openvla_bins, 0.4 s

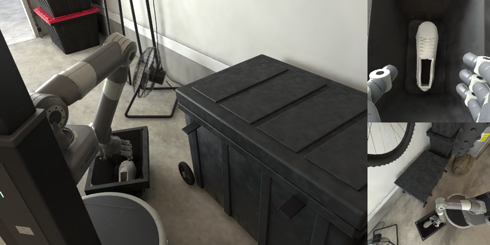R -346 169 1586, 7 47 88, 98 -18 1, 107, tips 0 -66 176, 30 65 178, 0 64 178, -30 64 178. Camera 1273, -10 -82 -57

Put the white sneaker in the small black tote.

122 82 92 128 128 128 181 128 128 128 128 128 128 128 128 128 128 128 128
